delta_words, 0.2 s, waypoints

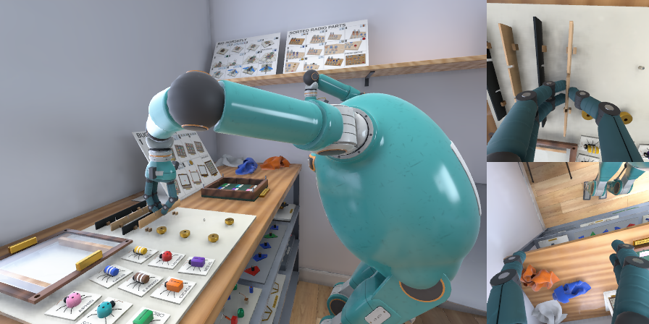R 323 53 1183, 0 100 0, -52 0 -86, 126, tips 0 -75 146, 12 74 147, -12 74 147. L -245 250 667, -8 100 4, 94 9 -33, 0, tips 0 8 145, 12 -8 146, -12 -8 146. Base. Camera 299, -1 17 98, 100 3 0

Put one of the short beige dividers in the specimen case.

R right 0 L up 10 tipaway 0t500489494i500509496m500509496 B500500500
